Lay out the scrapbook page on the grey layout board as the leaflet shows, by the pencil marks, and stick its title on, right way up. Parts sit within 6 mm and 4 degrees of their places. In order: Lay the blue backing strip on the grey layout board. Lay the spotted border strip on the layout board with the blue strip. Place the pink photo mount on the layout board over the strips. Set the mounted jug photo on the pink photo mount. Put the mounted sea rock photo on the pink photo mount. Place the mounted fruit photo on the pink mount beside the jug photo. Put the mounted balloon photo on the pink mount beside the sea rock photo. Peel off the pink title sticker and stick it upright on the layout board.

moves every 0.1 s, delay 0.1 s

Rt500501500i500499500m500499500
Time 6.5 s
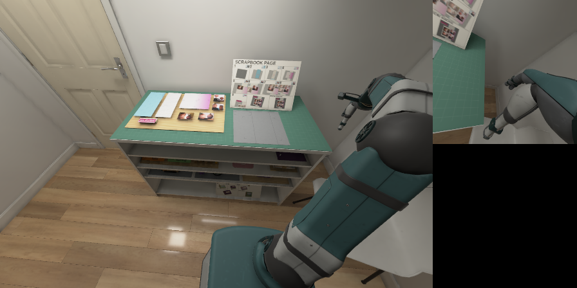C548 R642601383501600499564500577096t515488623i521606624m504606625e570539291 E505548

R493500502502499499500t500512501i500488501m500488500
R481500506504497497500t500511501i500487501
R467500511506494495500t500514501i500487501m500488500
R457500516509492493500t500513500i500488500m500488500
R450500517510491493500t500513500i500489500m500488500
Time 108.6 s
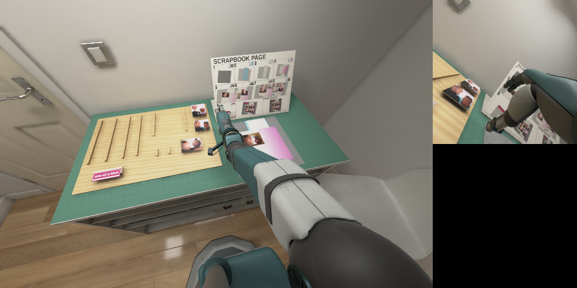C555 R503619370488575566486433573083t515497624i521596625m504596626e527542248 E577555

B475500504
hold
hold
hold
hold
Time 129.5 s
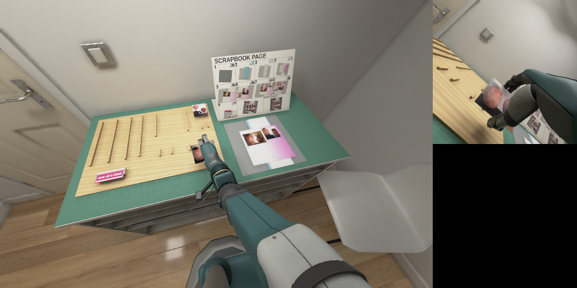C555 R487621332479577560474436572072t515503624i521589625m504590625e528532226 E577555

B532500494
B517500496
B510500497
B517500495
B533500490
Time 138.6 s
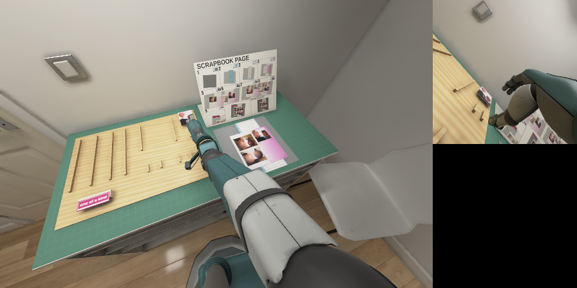C555 R475619358486577563460438568062t515508624i521585625m504585625e522541243 E577555

R489502515502494483500t500503500i500496500m500496500
R490502515502493483500t500499500m500499500
R490503514501493483500t501513498i499490498m500494499
R490503514502493483500t500502500i500499500m500498500
R491504515502493483500t500510499i500494500m500496500
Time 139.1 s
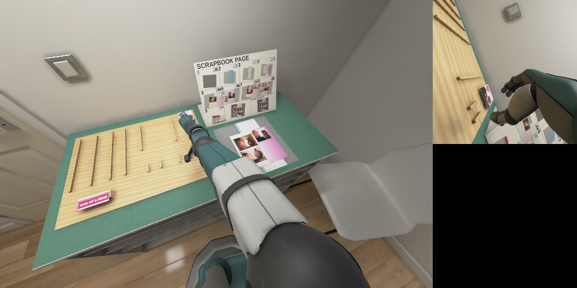C555 R470620367504577564435454560047t515516624i521576625m504578625e518545248 E577555

R491504515502492483500t499495501i500505501m500501501
R490504514502492483500
R490505514502492484500m500502500
R491506514502492484500t500497500
R491507514502491483500
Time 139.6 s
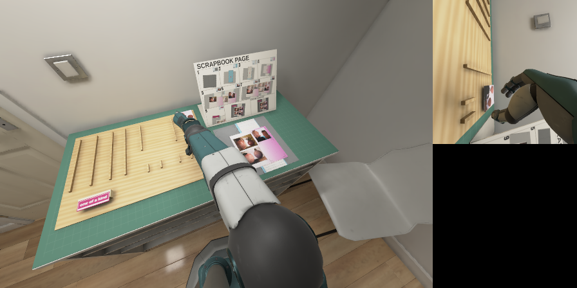C555 R466623376519570569414478546046t515517625i521578625m504577625e514552256 E577555

R491508514502491484500
R491510514502491484500
R491513514501491485500
R493516511501493488500
R495518508501494491500
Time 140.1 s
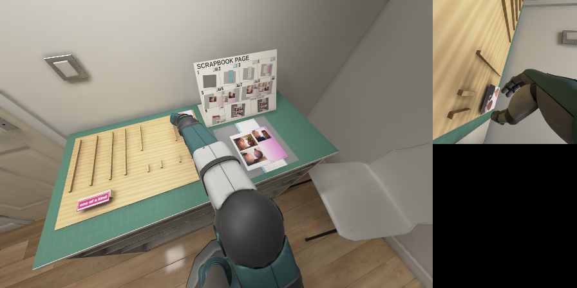C555 R461628384527562574405504531047t515516624i521578625m504578625e509562263 E577555

R497515503
R498512501
R499508500
R499507501
R499505503502502504500
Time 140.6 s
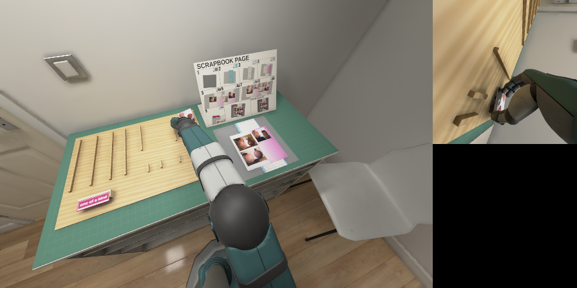C555 R460635385528559576404510527047t515516624i521578625m504578625e508565265 E577555

R498504506503504508500
R498504508503505510500i501500500
R498503510503505510500
R498502509502503506500
R498501508501501503500
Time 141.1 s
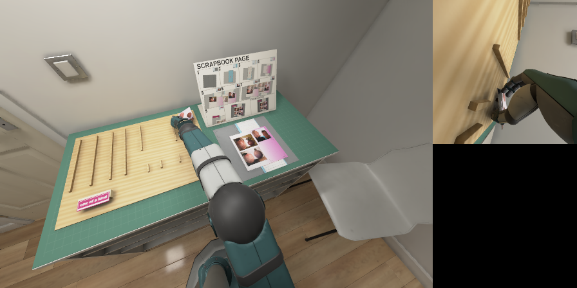C555 R459637389525559577406496534047t515516624i521578625m504578625e508568267 E577555

R499500506500501502500
R500499503500502503500
R501498502500502504500
R501497501501502504500
R501497501501502505500
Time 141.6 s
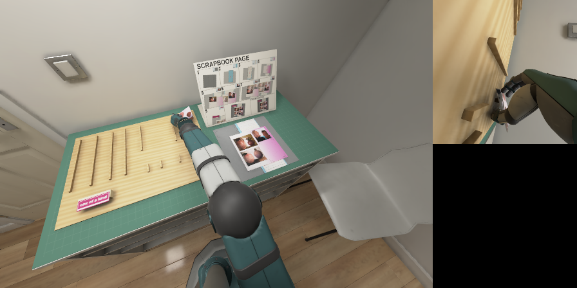C555 R458637391523561576408489537047t515516624i521578625m504578625e507570269 E577555

R500497501501503507500
R500496501501504509500
R501495501501504511500
R502494502501505513500
R502494502501506516500
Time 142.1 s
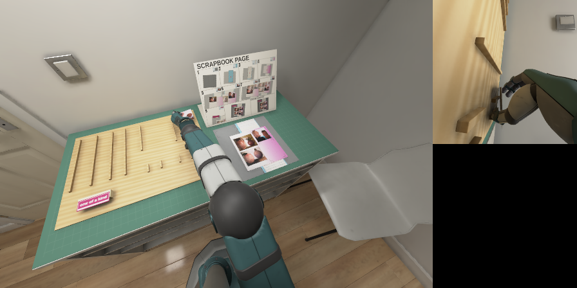C555 R458635392518563576413474542047t515516624i521578625m504578625e508570268 E577555

R502493502500506517500
R503494502500506518500
R503494503500505518500
R503494503500505518500
R504495502499505518500
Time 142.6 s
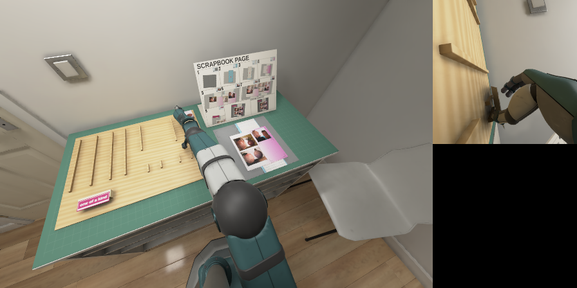C555 R459631393505566575431448551047t515516624i521578625m504578625e510569269 E577555

R504496502499504518500
R504496502499504518500
R505497502498504518500
R505497502498504518500
R504498503497503518500
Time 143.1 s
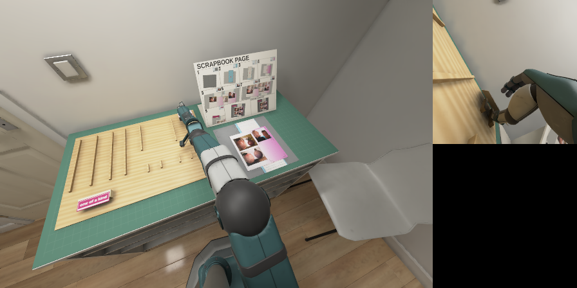C555 R461629394488567573456431557047t515516624i521578625m504578625e511570270 E577555

R504499503497503518500
R504499502497503516500
R503499501498502510500
hold
R501500500
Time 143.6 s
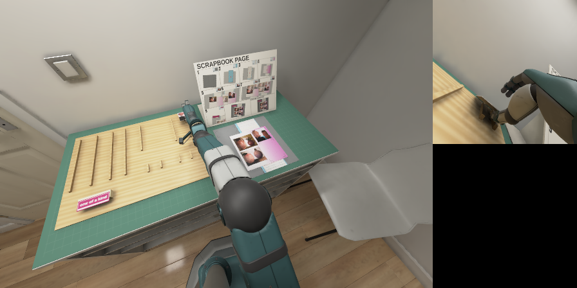C555 R462629395473566571478425562047t515516624i521578625m504578625e512571271 E577555

hold
hold
hold
R500499499501500500500t500505500i500495500m500495500
hold
R500500499502500500500t500505500i500495500m500495500
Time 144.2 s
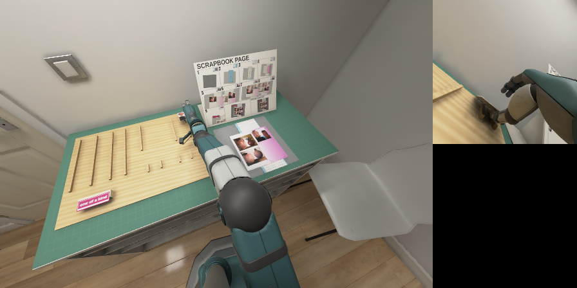C555 R462629395474565571478424561046t515516624i521577625m504577625e512571271 E577555

R500500498502500501500t500504500i500495500m500495500
R501500498502500501500t500504500i500495500m500495500
R501500499t500504500i500495500m500495500
R501501499502500500500t500505500i500495500m500495500
R500501499502500501500t500505500i500495500m500495500
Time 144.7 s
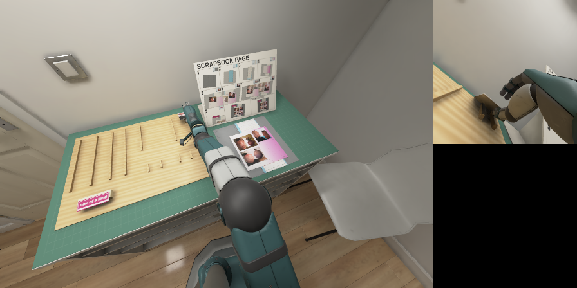C555 R462629395473563573478422559029t515524625i521568625m504568625e512571271 E577555

R500500499t500505500i500495500m500495500
R500500499501500501500t500505500i500495500m500495500
R501500498502500500500t500505500i500495500m500495500
R501501498502500500500t500505500i500495500m500495500
R500500499502500501500t500505500i500494500m500495500
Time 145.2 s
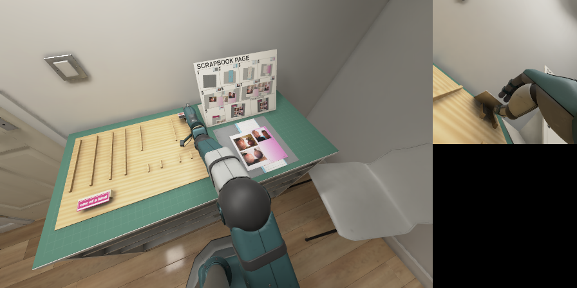C555 R462629394472560575479420556014t515531625i521560626m504560625e512571271 E577555

R500500499502500501500t500505500i500494500m500495500
R500500499t500505500i500494500m500495500
R500501499501500501500t500505500i500494500m500495500
Rt500505500m500495500
R500500500501500500500t500506500
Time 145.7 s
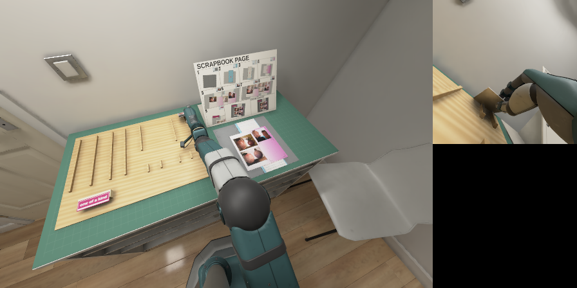C555 R462629394471558576480418554001t516537625i522553626m504554625e512572271 E577555

Rt500505498i499495498m500499499
R501500500t501512495i499491496m500497498
R501499499t502519492i498486494m500495496
R502493494503500501500t502520491m500494496
R504486487506500502500
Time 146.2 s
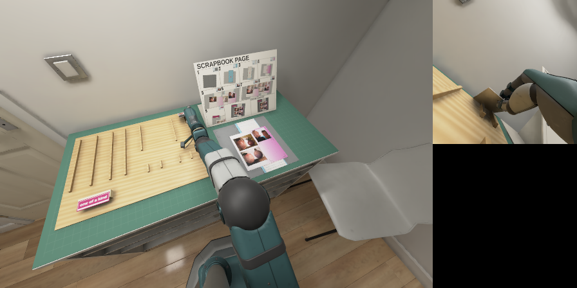C555 R463629394471557577480418553000t515540624i521550625m504551625e512571271 E577555

R509484475507500503500t502519492i499486494
R513486465506500502500m501494498
R515489460504500502500t502518493
R515491458503500501500
R515493458503500501500
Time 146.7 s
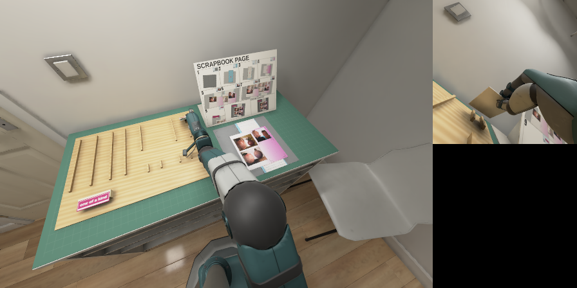C555 R468621377469547583484412545000t515540624i523550625m504552625e515558263 E577555

R515494458503500501500
R515495458502500501500
R515496457502500501500
R515496457
R515496458502500501500
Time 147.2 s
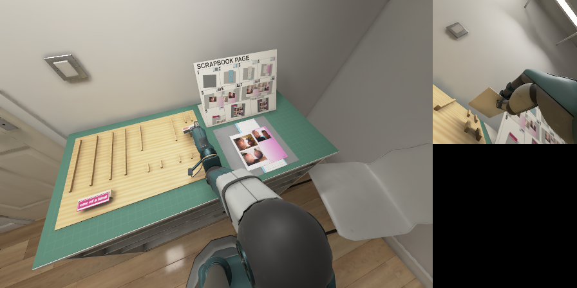C555 R476619357469543585485410541000t515540624i523549625m504552625e518549254 E577555

R515497459
R514497461501500500500
R511497469501500500500
R508498477i497488495m500493496
R504500488
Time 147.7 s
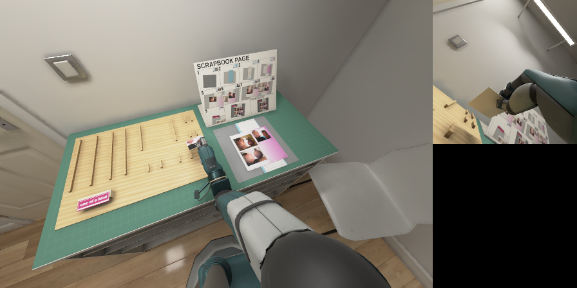C555 R483617336468541586486409538000t515540624i523549625m504552625e521542245 E577555

hold
hold
Rt503519492
B501500499
B508500491
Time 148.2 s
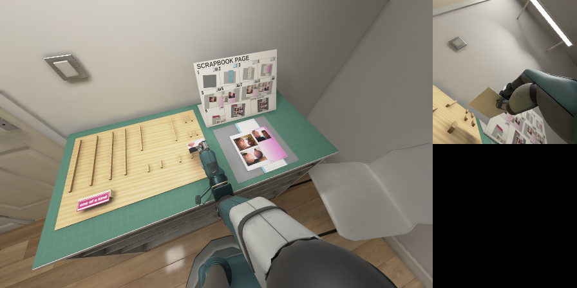C555 R484617333468541586486409538000t516540624i524549625m504552625e522541244 E577555

B521500476
B535499463
R503500500i496487494 B547499453
B554498445
R502499500 B556498439
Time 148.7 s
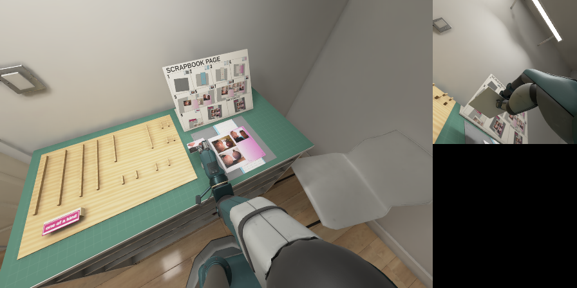C555 R485617333468541586486409538000t516540624i522550625m504551625e527541244 E577555

B553498440
B547499447
B536499459
R498500499 B523500474
B511501493
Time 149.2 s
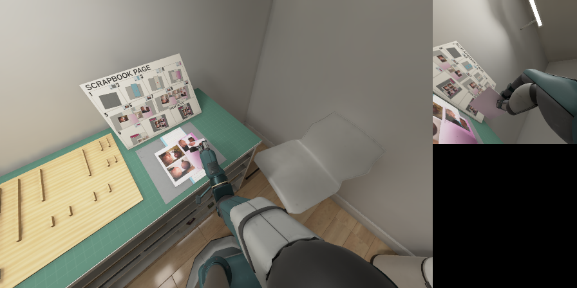C555 R484617333468541586486409538000t515540624i521550625m504551625e522541244 E577555

R498500499 B511501511
B523501527
R502500500 B539502543
B551503558
R499500500 B557504565
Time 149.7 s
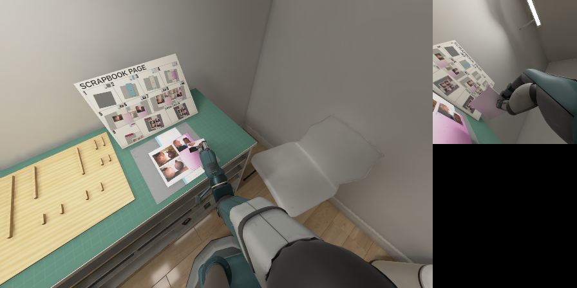C555 R484617333468541586486409538000t515540624i521550625m504551625e524541244 E577555

B558504566
B553504560
B544503550
B532502534
B517501516
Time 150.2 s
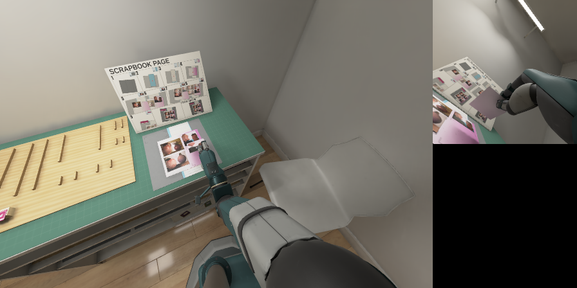C555 R484617333468541585486409538000t515540624i521550625m504551625e521541244 E577555

R501500500
hold
R500500500
hold
hold
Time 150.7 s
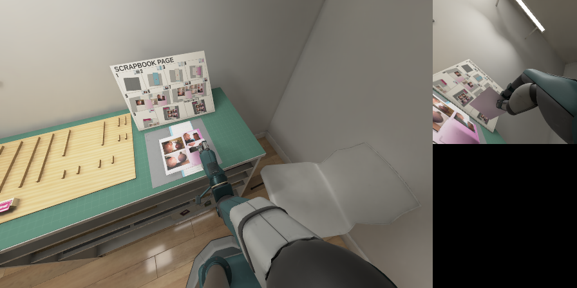C555 R484617333468541586486409538000t515540624i521550625m504551625e522541244 E577555

R496506506498500499500 B500500500
R493513512497500499500
R493518513497500499500
R495519509498500499500
R498516504
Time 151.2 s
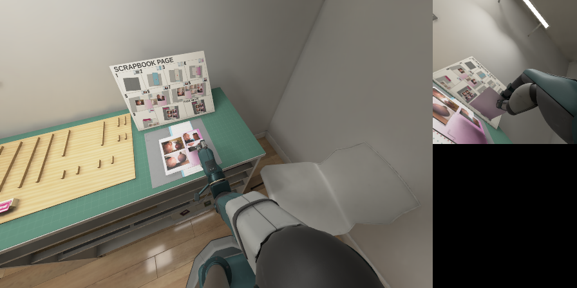C555 R482622337468544584484410541000t515540624i521550625m504551625e520544247 E577555

R499512501499500500500
R500509499
R501508497
hold
hold
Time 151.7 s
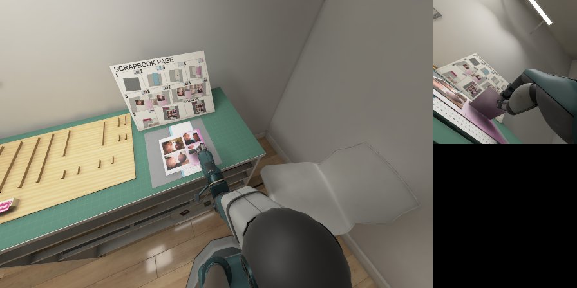C555 R482629338468545583484411543000t515540624i521550625m504551625e518548253 E577555

R500500500
Rt502519492i499487494m501493496
Rt501514495i499490496m501495497
Rt500505499i499497499m500498499
Rt500499500i499501500m499501500
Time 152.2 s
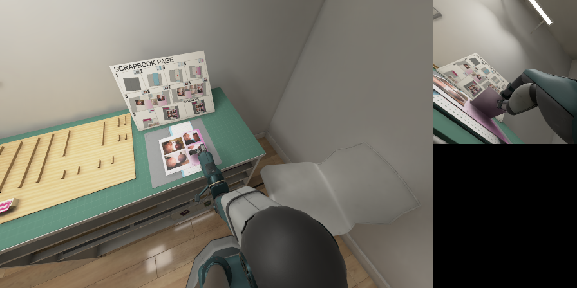C555 R482629338468545583484411542000t515539624i521551626m505551625e518548253 E577555

Rt500497500i500503500m499503500
Rt500495500i500507501m500505500
Rt500488499i500514499m500512500
Rt500491500
Rt500495500i500507499
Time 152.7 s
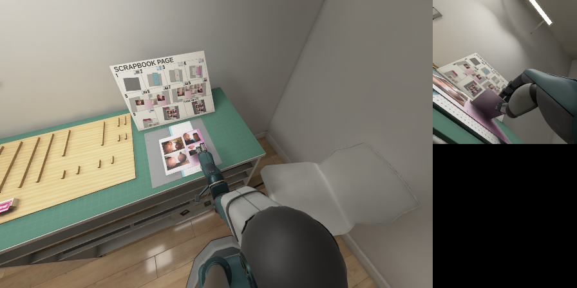C555 R482629338468545583484411542018t515529624i521562625m504562625e518548253 E577555

hold
Rt500501500
hold
hold
R500501499499500500500
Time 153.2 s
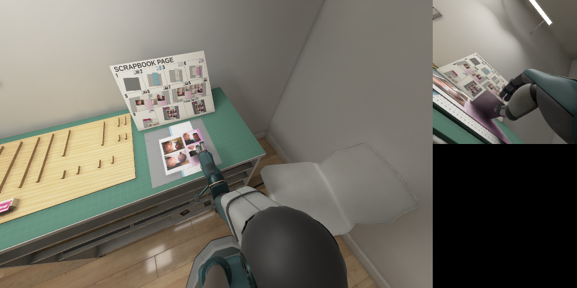C555 R482629338468545583484411542021t515529624i521565625m504565625e518548253 E577555

R500501499494500497500
R500502499488500495500
R501505498484500494500
R502509498483500494500
R502509497486500494500
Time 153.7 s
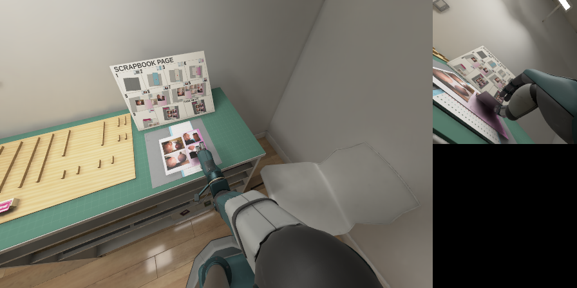C555 R482631337472562574478421558021t515529624i521565625m504565625e520543247 E577555

R501507497488500495500
R502504495491500497500
R503500494493500498500
R503499493494500497500
R503499492494500497500
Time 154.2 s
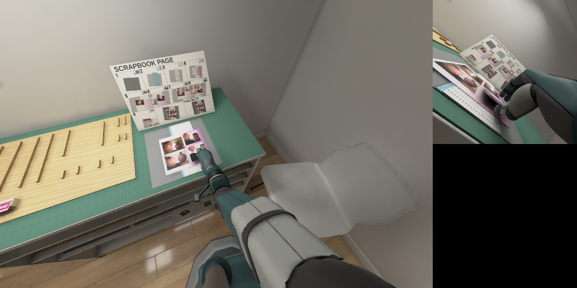C555 R483634334477576560473436571021t515529624i521565625m504565625e523538239 E577555

R503499492494500498500
R503498492495500499500
R503492492498500499500
R504485494501500500500
R509478499502502501500
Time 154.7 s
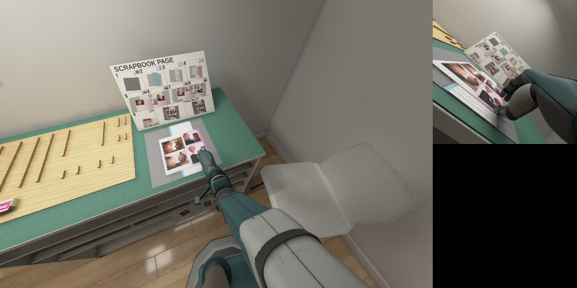C555 R485632330479580556471441575021t515529624i521565625m504565625e525535234 E577555

R515475506502504501500
R527476513503506501500
R536480519503508501500
R541486521504509501500
R540492520504509500500
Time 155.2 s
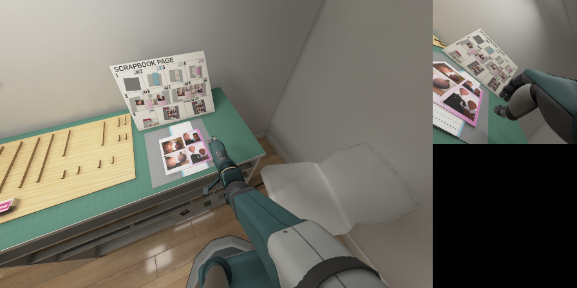C555 R498621336483577561480436575021t515529624i521565625m504565625e530532227 E577555

R533495517503507500500
R525497512502505500500
R514499506502503500500
R506499502
hold
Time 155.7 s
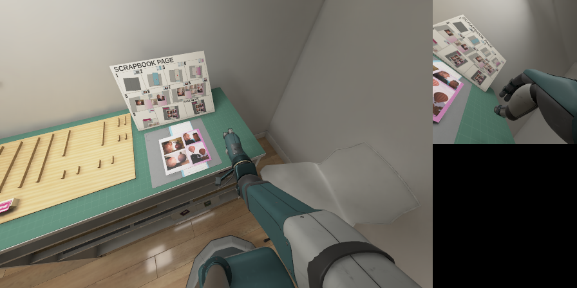C555 R510619342489574566488433573021t515529624i521565625m504565625e533533229 E577555

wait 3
Rt500499501i500502501m501499500
Rt500490502i500512503m501493496
Rt500476502i498526502m501480476
Rt500466499i495533498m502479459
Rt500468497i495529496m501487461
